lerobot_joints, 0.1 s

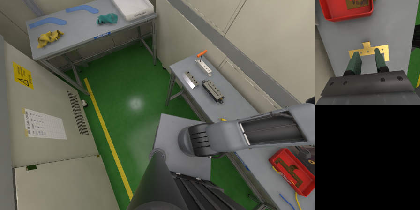R joints 69 23 124 -37 31 97, 149 -392 68, -24 -24 -94, -72 69 1, 36. Torso joints 516. Base. Camera -5 178 667, 35 8 -93, 22 -98 0
{"j1.pos": 68.9, "j2.pos": 22.7, "j3.pos": 123.5, "j4.pos": -37.3, "j5.pos": 30.9, "j6.pos": 96.5, "grip.pos": 38, "t1.pos": 515.6, "forward.pos": 0.0, "left.pos": 0.0, "turn_left.pos": 0.0}

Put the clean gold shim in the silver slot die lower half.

{"j1.pos": 70.7, "j2.pos": 25.6, "j3.pos": 121.9, "j4.pos": -38.7, "j5.pos": 29.4, "j6.pos": 96.6, "grip.pos": 38, "t1.pos": 515.5, "forward.pos": 0.0, "left.pos": 0.0, "turn_left.pos": 0.0}
